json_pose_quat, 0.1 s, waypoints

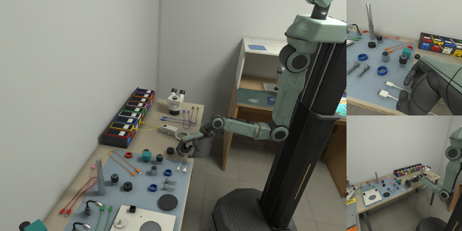R 548 32 806, 16 41 -90, 93 -37 -1, 5, tips 22 39 129, 24 74 131, 8 53 90, -13 48 80. Base. Camera 779 1129 1745, -11 -85 -52, -99 9 6
{"arm": {"position": [0.548, 0.032, 0.806], "rotation": [0.130, -0.807, -0.545, -0.187], "gripper": 0.005, "thumb": [0.022, 0.039, 0.129], "index": [0.024, 0.074, 0.131], "middle": [0.008, 0.053, 0.090], "ring": [-0.013, 0.048, 0.080]}, "base": [0.000, 0.000, 0.000]}

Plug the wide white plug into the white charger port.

{"arm": {"position": [0.555, 0.055, 0.790], "rotation": [0.134, -0.800, -0.553, -0.190], "index": [0.024, 0.074, 0.130], "ring": [-0.013, 0.049, 0.079]}}
